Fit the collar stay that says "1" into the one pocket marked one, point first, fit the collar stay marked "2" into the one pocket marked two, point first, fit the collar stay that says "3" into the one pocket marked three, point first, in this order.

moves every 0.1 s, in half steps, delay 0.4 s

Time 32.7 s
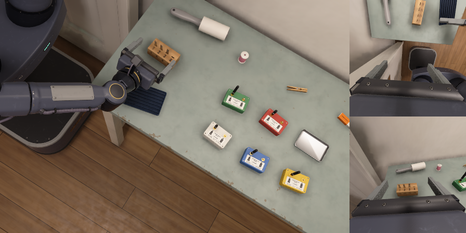C572 R514742377553536577582500443110e416683314 L485716426500600500448500414110e421652472

done
